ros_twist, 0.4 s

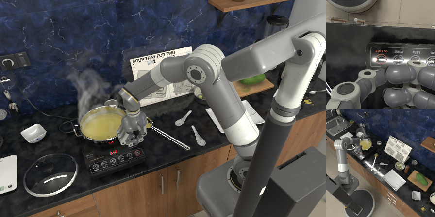R 522 242 153, 0 0 -100, 12 99 0, 0, tips 0 0 176, 30 14 132, 0 14 132, -30 14 132. Base. Camera -273 546 1086, 65 -37 -66, -50 -87 -1

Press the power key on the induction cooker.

twist: {linear: {x: 0.003, y: 0.000, z: -0.122}, angular: {x: 0.00, y: 0.00, z: 0.00}}
gripper: {position: 0.000}
thumb: {thumb_x: 0.000, thumb_y: 0.000, thumb_z: 0.000}
index: {index_x: 0.000, index_y: 0.000, index_z: 0.000}
middle: {middle_x: 0.000, middle_y: 0.000, middle_z: 0.000}
ring: {ring_x: 0.000, ring_y: 0.000, ring_z: 0.000}
cmd_vel: {linear: {x: 0.000, y: 0.000}, angular: {z: 0.000}}
